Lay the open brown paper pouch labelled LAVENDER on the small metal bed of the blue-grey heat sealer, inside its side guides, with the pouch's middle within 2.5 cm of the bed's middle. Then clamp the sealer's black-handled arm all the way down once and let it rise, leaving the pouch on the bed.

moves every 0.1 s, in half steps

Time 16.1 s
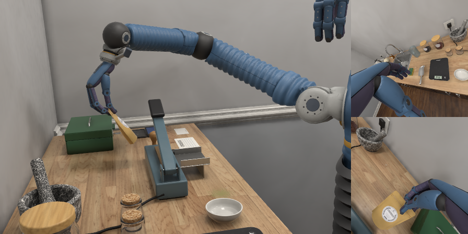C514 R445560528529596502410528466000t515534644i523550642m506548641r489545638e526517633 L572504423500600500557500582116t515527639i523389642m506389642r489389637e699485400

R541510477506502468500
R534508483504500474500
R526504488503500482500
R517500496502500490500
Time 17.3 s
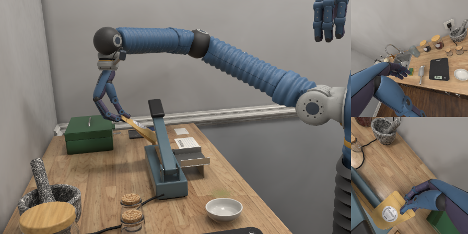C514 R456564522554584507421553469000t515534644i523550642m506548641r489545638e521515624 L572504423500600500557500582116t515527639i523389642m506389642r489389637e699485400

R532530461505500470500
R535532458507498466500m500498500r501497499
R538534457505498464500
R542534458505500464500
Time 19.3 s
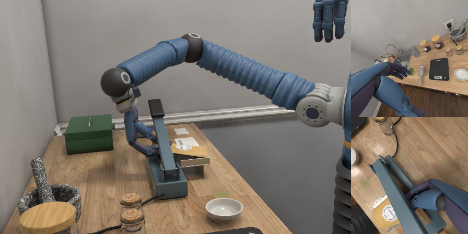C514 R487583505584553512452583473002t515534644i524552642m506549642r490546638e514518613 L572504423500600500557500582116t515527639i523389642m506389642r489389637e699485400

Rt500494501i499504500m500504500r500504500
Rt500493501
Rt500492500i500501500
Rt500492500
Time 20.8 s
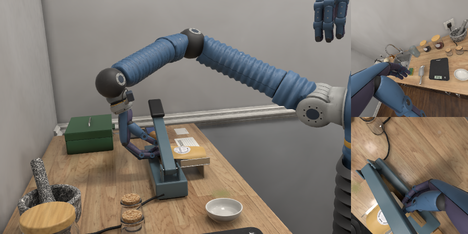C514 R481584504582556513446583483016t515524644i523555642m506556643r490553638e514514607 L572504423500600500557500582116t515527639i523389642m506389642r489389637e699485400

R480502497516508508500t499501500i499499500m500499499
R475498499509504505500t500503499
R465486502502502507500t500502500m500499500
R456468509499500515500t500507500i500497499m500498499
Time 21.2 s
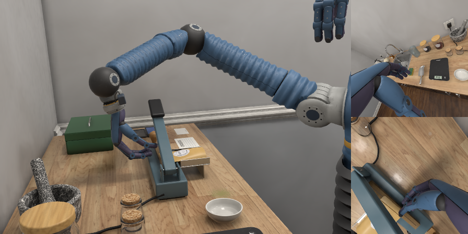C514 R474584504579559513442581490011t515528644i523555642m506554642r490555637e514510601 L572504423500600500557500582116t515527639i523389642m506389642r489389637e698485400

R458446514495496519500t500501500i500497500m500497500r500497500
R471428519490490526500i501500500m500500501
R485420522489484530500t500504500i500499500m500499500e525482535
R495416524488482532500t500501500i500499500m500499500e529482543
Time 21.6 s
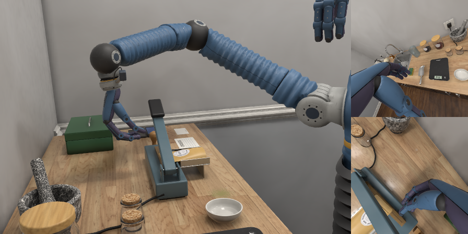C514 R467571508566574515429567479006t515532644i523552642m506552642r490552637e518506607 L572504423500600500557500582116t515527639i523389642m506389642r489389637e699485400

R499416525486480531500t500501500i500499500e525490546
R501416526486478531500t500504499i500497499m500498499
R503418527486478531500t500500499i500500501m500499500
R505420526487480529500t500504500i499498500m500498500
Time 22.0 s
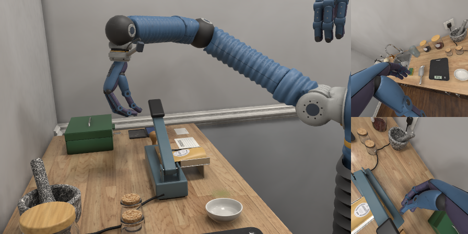C514 R465555513545588514420547462001t515534644i523551642m506551642r490552637e525505619 L572504423500600500557500582116t515527639i523389642m506389642r489389637e698485400

R519430529489478528500t500498500i500501500m500500501
R543448533490474526500
R564468535491474522500i501501500m500501500
R574490535495476518500e517548567
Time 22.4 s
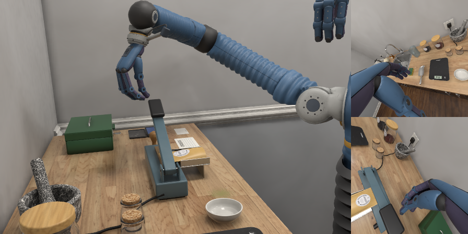C514 R473547520526596514422529445003t515533644i523551642m506551642r490552637e530511633 L572504423500600500557500582116t515527639i523389642m506389642r489389637e698485400

R569502526499480513500e513538550
R551504517500486506500e508528531
R529502509501492503500e501518513
Re497510503
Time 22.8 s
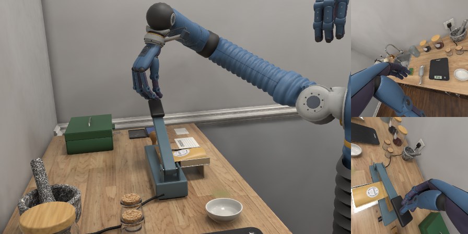C514 R482548523519597516426525438003t515533644i523551642m506551642r490552637e533517642 L572504423500600500557500582116t515527639i523389642m506389642r489389637e698486400

hold
R504494501
hold
hold
hold
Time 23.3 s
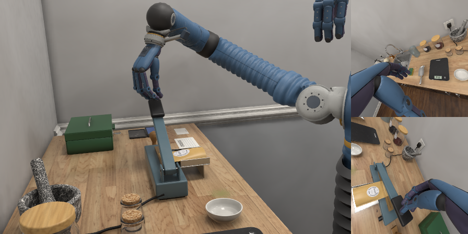C514 R482548523520597516426526438003t515533644i523551642m506551642r490552637e533517642 L572504423500600500557500582116t515527639i523389642m506389642r489389637e698485400

R504506501
R502520505
R500536511
R501548515
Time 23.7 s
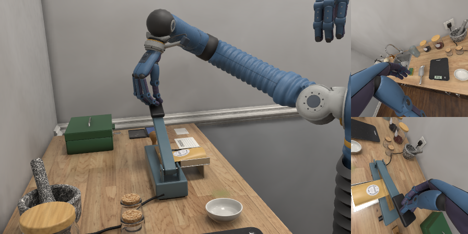C514 R481554525520597516426526438003t515533644i523551642m506551642r490552637e532520643 L572504423500600500557500582116t515527639i523389642m506389642r489389637e698485400

R501556520
R500560523e502536522
R500562522e507526522
R500562517500500500500e506520517
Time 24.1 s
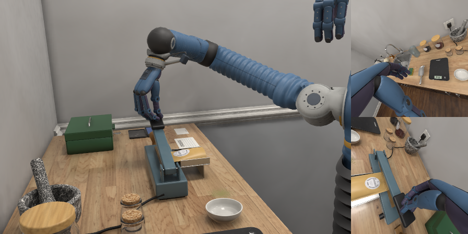C514 R481568529520597516426526438002t515533644i523551642m506550641r490552637e533527648 L572504423500600500557500582116t515527639i523389642m506389642r489389637e698486400

R501552513m500501501
R501542509
R502532505m500502501
R503526503
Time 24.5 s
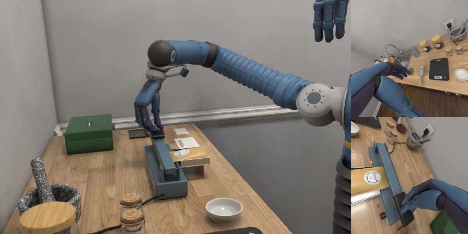C514 R481577530520597516426526438002t515533644i523550641m506551642r490552637e534529650 L572504423500600500557500582116t515527639i523389642m506389642r489389637e698485400

R503520503i500501501
R504516501
hold
Ri500504503
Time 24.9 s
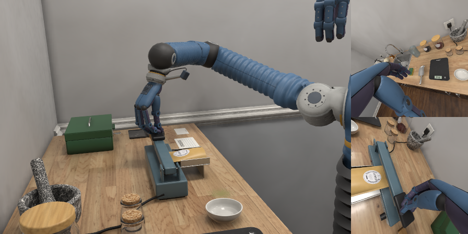C514 R480578530519597516425525438000t515533644i522547640m506549640r490552637e534529651 L572504423500600500557500582116t515527639i523389642m506389642r489389637e698485400

R503512503i501506503m500504503
Ri501507504m500505504
Ri501508504m500506504
R505506504i502509505m500506505
R503496503i502510505m500507505
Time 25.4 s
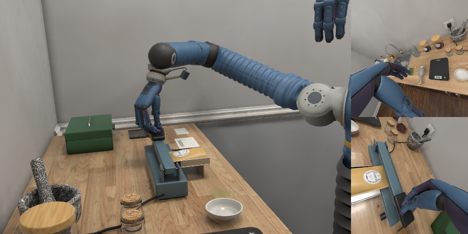C514 R480578530519597516426525438001t515533644i522547641m506550641r490552637e534529651 L572504423500600500557500582116t515527639i523389642m506389642r489389637e698485400

R504478500i502510504
R504454495i502510503
R506434489
R508426486
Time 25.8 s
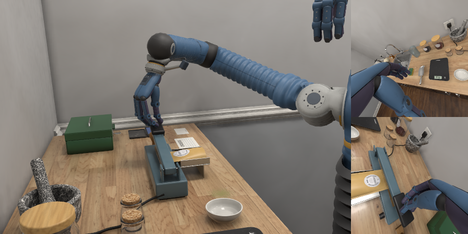C514 R481569529520597516426526438008t515533644i524557645m506554645r490552637e533529649 L572504423500600500557500582116t515527639i523389642m506389642r489389637e698486400

R507426481i500499500m501500500
R509428478i499495498m501500499
R507428475t500496501i499497498m501503499r500503500e488468470
R508424473t500493501i499502498m500507499r500506500e497454469
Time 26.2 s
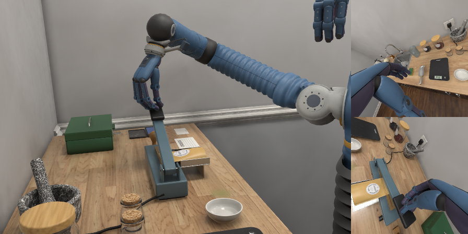C514 R481554524520597516426526438009t515531644i523554643m507555643r490554637e531524644 L572504423500600500557500582116t515527639i523389642m506389642r489389637e698485400

R513418477499500504500t500490500i500507499m500511498r500509500
R517416483499500508500t500489500i500510500m499509499r500510500
R517414489498500512500t500489500i500511500m499508500r500511500
R516420491498500512500t500488500i500511500m500508500r500511500
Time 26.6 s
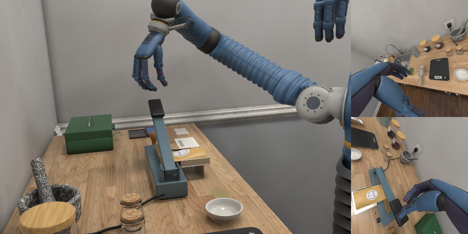C514 R484538521514598516424521438034t515517645i523566642m506567642r490567637e534513640 L572504423500600500557500582116t515527639i523389642m506389642r489389637e698485400

R515436493496500509500t500488499i500511500m500509500r500511500
R511456494498500506500t500488499i500511500m500510500r500511500
R506474496499500504500t500489498i500511500m500510500r500511500
Rt500489498i500510500m500511500r500510500
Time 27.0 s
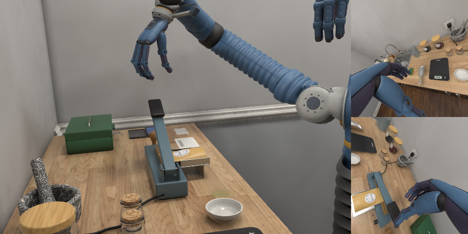C514 R485530519510598514423517438061t515504643i523580642m506580642r490581637e537508639 L572504423500600500557500582116t515527639i523389642m506389642r489389637e698485400

Rt500489498i500510500m500511500r500510500
Rt500488498i500511500m500511500r500511500
Rt500489501i500511500m500511500r500511500
Rt500492501i500511500m500511500r500511500
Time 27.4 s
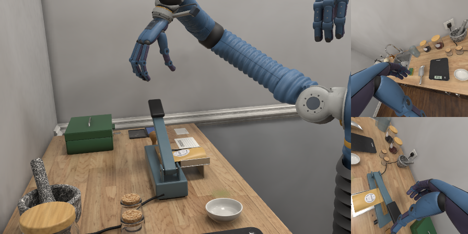C514 R485530519510598514423517438089t515490643i523594642m506594642r490595637e537508639 L572504423500600500557500582116t515527639i523389642m506389642r489389637e698485400

Rt500491500i500510500m500511500r500511500
R504496501t500488497i500511500m500510500r500511500
Rt500487496i500511500m500510500r500510500
Rt500490497i500508500m500508500r500508500
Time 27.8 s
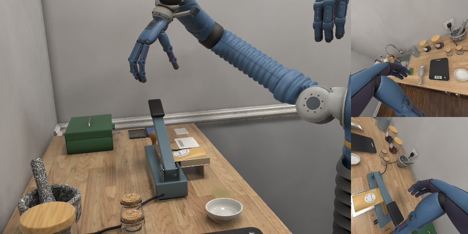C514 R485530519510598514423517438116t515477640i523609643m506608642r490609638e537508639 L572504423500600500557500582116t515527639i523389642m506389642r489389637e698485400

hold
Rt500498499
hold
hold
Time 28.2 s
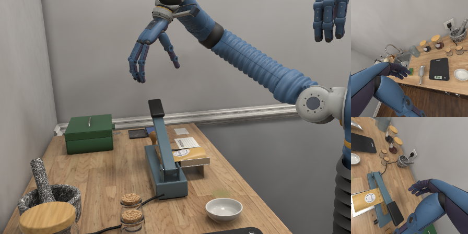C514 R485530519510598514423517438116t515474639i523611643m506611642r490612638e537508639 L572504423500600500557500582116t515527639i523389642m506389642r489389637e698485400

hold
hold
hold
hold
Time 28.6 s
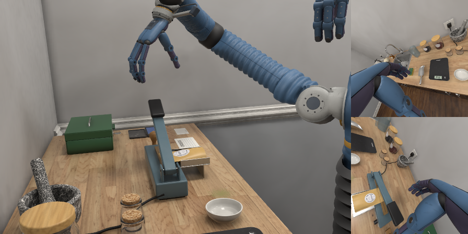C514 R485530519510598514423517438116t515473639i523611643m506611642r490612638e537508639 L572504423500600500557500582116t515527639i523389642m506389642r489389637e698485400

done
